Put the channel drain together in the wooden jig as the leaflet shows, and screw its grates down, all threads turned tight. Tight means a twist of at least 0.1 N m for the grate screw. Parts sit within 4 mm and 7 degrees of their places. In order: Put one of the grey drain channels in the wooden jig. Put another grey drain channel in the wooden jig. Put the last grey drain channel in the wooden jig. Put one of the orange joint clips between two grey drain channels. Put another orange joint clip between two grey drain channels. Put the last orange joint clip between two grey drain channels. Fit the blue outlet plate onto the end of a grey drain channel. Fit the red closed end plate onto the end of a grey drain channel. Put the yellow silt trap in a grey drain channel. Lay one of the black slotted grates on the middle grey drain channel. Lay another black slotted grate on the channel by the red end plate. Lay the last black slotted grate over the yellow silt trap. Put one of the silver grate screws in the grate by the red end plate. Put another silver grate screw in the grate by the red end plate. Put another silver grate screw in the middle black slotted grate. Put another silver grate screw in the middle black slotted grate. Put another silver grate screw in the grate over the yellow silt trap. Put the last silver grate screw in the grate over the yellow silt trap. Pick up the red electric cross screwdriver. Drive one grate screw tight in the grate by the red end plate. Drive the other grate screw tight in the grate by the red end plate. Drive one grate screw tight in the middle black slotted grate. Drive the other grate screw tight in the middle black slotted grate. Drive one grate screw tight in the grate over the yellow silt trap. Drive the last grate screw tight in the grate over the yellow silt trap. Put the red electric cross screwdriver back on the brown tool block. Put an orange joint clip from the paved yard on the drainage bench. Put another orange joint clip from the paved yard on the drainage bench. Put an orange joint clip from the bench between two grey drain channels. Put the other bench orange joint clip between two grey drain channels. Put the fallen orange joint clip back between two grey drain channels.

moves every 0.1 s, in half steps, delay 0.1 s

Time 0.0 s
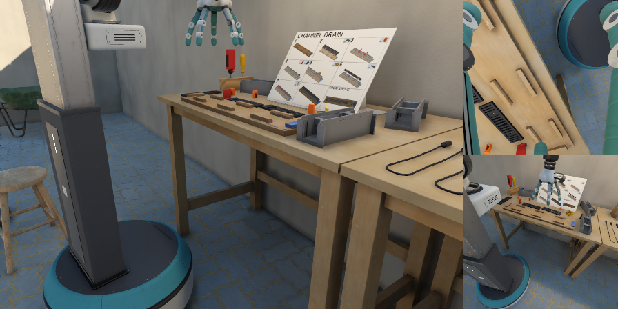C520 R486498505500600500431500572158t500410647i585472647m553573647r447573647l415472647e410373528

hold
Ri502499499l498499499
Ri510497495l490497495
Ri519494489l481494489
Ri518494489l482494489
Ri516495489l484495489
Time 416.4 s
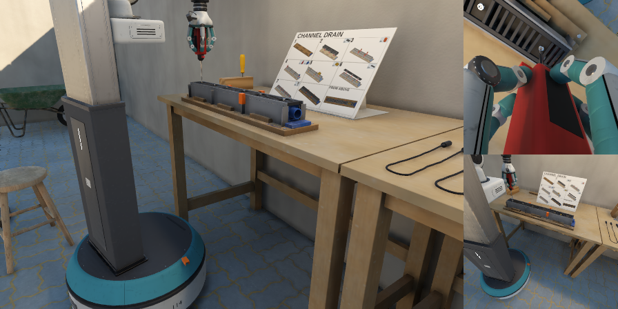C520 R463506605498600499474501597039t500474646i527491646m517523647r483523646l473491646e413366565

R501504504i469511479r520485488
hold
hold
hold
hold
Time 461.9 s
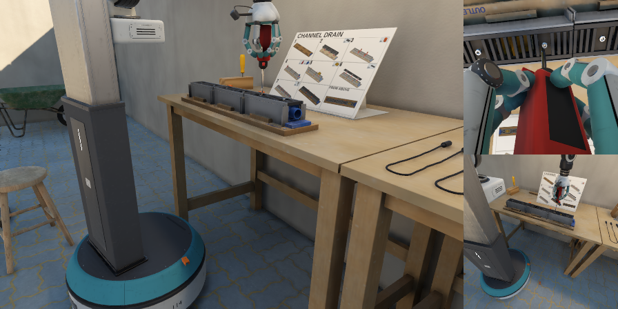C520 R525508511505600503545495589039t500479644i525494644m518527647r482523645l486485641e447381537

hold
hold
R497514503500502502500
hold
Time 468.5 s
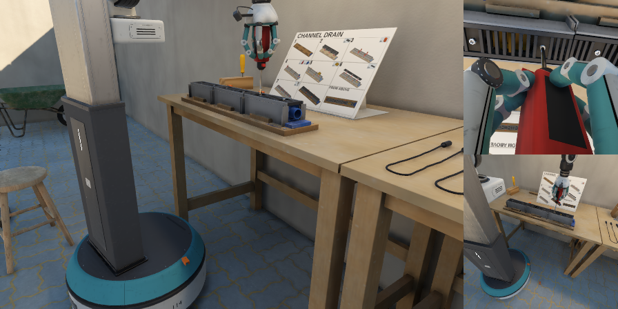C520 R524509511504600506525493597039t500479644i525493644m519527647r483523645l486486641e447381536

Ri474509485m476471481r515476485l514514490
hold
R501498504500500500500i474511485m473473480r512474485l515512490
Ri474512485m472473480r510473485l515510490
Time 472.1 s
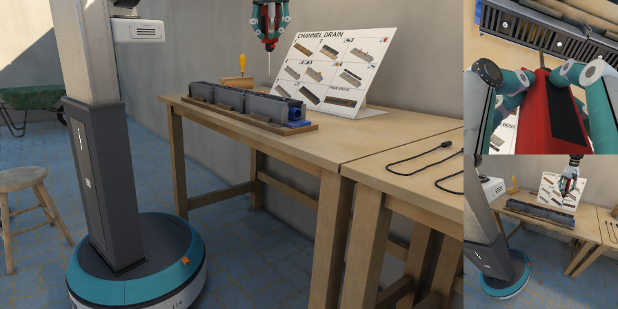C520 R532495498504600506508494599039t500478644i525494645m517527648r481522646l486484641e447382532

R539528436500528502500l512518490
R529528453499522502500
R519520470498514500500
R511508487
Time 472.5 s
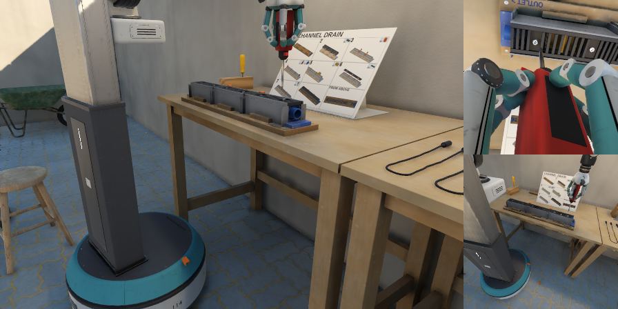C520 R539501486503600506525494597039t500478644i525494645m517527648r481522646l486484641e455390525

R503500497500502500500
R499498502
hold
Ri473507483m482467479r522480484l512519490
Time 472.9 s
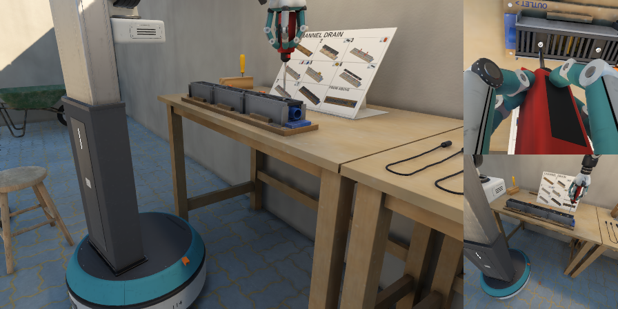C520 R539501486503600506526493596039t500478644i525494645m517527648r481522646l486484641e456391525

hold
hold
R501496504
hold
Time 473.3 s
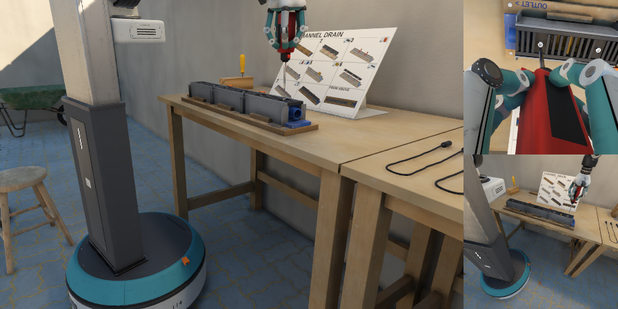C520 R539501486503600506525494596039t500478644i525493645m518527648r481522646l486485641e456391525

hold
R503504503
R505510503502500501500
R505516503
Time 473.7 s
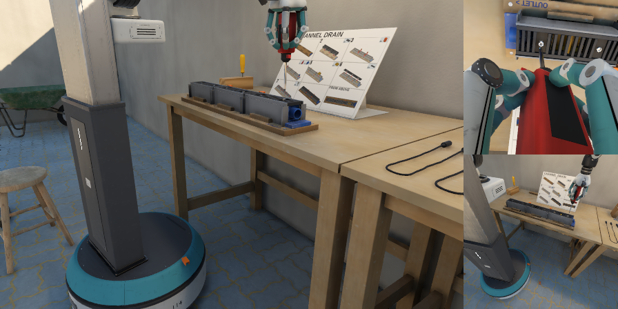C520 R540502486503600506525493596039t500478644i525493645m518527648r481522646l486485641e456392525

R503518503
R499514504
R499510504
hold
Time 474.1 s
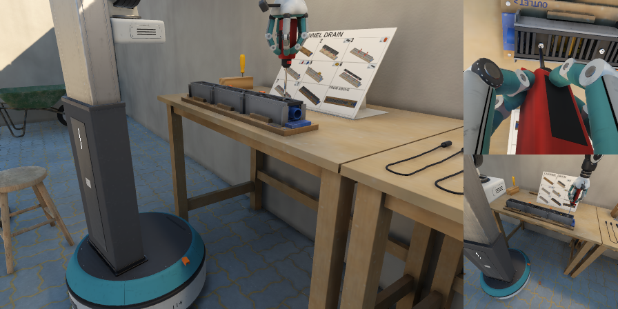C520 R540506486503600507525493596039t500478644i525493645m518527648r481522646l486485641e458394523

R500502502
Rm481467478l511519491
R499498504
hold
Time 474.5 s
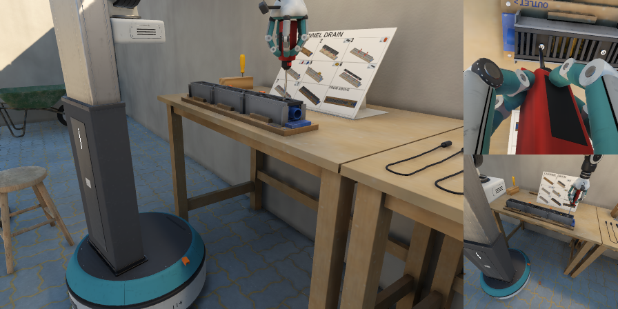C520 R540506486503600507525493596039t500478644i525493645m518527648r482523646l486485641e458394523

hold
R497498505
hold
R497498505
hold
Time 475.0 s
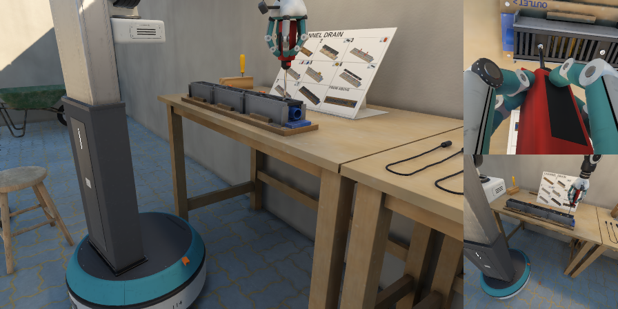C520 R540506486503600507525493596039t500478644i525493645m518527648r482523646l486485641e458394524

R499498504
Ri473509482m480467477
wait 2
R499502504
R499506504
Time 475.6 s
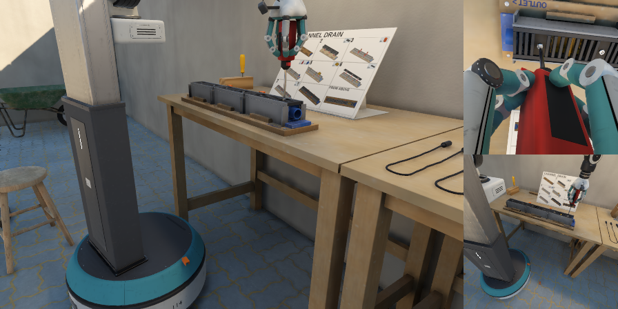C520 R540506486503600507525493596039t500478644i525493645m518527648r481523646l486485641e458394524

R501510504500502502500
R499512504
R499516504
R500516506500500500500
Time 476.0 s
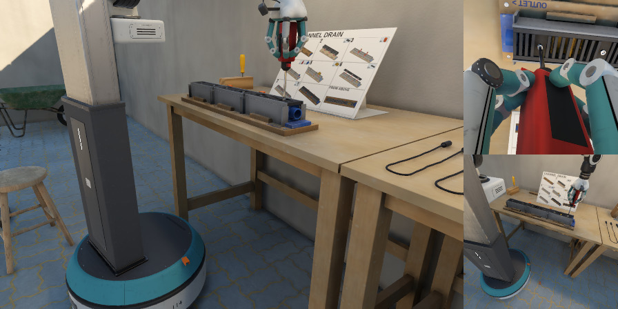C520 R540507486502600507526493596039t500479644i525494645m518527648r482523646l486485641e459395523

R498518507
R497518505500502502500
R497516505t499515492l510518492
hold
